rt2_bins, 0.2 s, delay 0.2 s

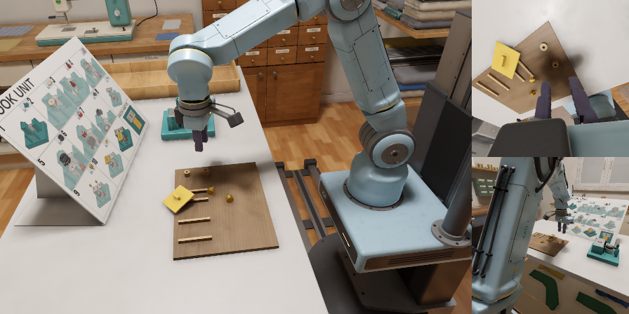R 543 61 99, 0 -1 -100, -34 -94 1, 27. Camera 533 727 542, -8 -81 -59, -99 12 -3

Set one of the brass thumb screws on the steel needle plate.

0 126 144 108 127 128 117 160
